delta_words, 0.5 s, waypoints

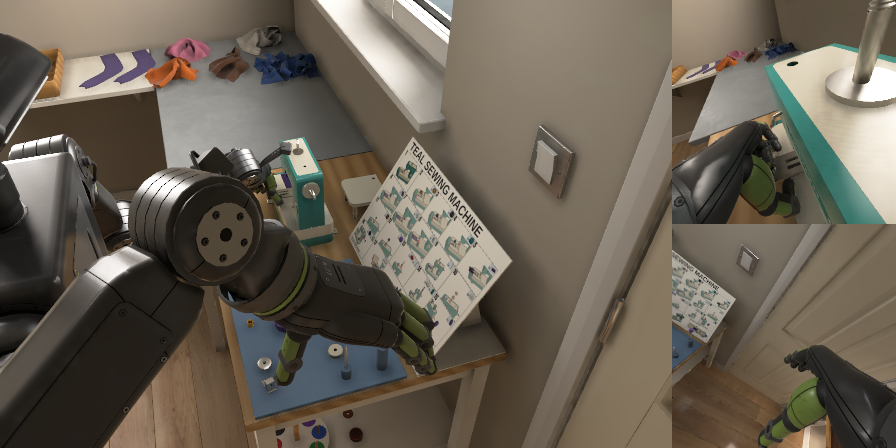R 6 419 313, 0 100 0, 96 0 29, 96, tips 15 -12 123, 21 106 124, 4 106 125, -13 107 122, -28 104 102. L -157 871 1156, 38 92 12, 30 0 -95, 27, tips 16 -18 107, 16 -76 108, 6 -44 74, -10 -40 65, -22 -40 58. Base. Camera 930, -1 64 77, 100 1 0

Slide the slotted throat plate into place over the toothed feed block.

R right 0 L left 12 down 1 near 5 tipaway 1 tipright 4 open 1t499500500i500499500m500500500r500500500l500500501 B500500500
